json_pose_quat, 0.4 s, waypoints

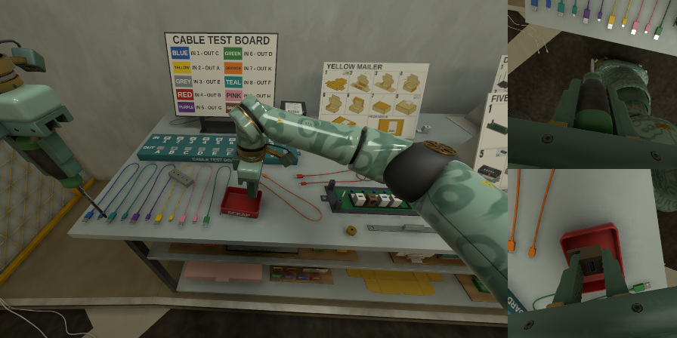R 517 24 82, 0 -1 -100, -99 12 0, 23. L 382 322 271, 0 0 -100, -2 -100 0, 29. Base. Camera 172 4 474, 74 3 -68, 5 -100 0
{"right": {"position": [0.517, 0.024, 0.082], "rotation": [0.004, 0.662, -0.749, 0.003], "gripper": 0.023}, "left": {"position": [0.382, 0.322, 0.271], "rotation": [0.002, -1.000, 0.009, -0.001], "gripper": 0.029}, "base": [0.000, 0.000, 0.000]}

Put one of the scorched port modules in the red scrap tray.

{"right": {"position": [0.517, 0.033, 0.079], "rotation": [0.000, 0.663, -0.748, 0.003], "gripper": 0.000}, "left": {"position": [0.383, 0.322, 0.271], "rotation": [0.002, -1.000, 0.003, 0.000], "gripper": 0.019}}
